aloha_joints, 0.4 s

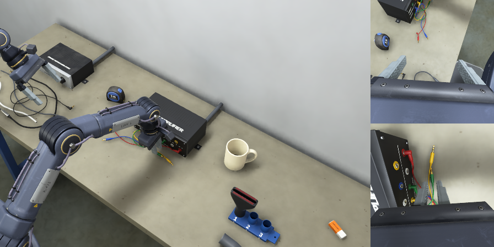R joints -14 54 -36 59 6 63 77, 641 -283 43, 11 -7 -99, -99 -5 -11, 18. L joints 4 19 21 86 7 61 -64, 502 78 236, 17 -59 -79, -96 -28 0, 110. Torso joints 460. Camera -52 -854 1233, 55 36 -76, 58 -81 3
[0.076, 0.338, 0.360, 1.509, 0.129, 1.070, -1.114, 1.00, -0.236, 0.938, -0.622, 1.021, 0.104, 1.104, 1.348, 0.16, 0.460]

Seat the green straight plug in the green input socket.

[0.076, 0.338, 0.360, 1.509, 0.129, 1.070, -1.114, 1.00, -0.216, 0.941, -0.606, 1.065, 0.116, 1.033, 1.324, 0.13, 0.460]
